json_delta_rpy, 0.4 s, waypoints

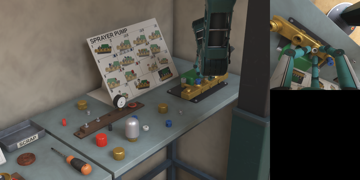R 311 -274 79, 0 0 -100, -16 99 0, 28, tips 0 -22 153, 19 11 152, -19 11 153. Base. Camera -550 897 707, 68 -59 -44, -67 -74 -3

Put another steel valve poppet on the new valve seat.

{"arm": {"position": {"x": 4.5, "y": 24.7, "z": 35.6}, "rotation": {"roll": -0.1, "pitch": 0.3, "yaw": 1.0}, "grip": 0.14, "thumb": {"thumb_x": 0.0, "thumb_y": 3.3, "thumb_z": 0.0}, "index": {"index_x": -1.8, "index_y": -0.9, "index_z": 0.0}, "middle": {"middle_x": 2.2, "middle_y": -1.1, "middle_z": 0.0}}}
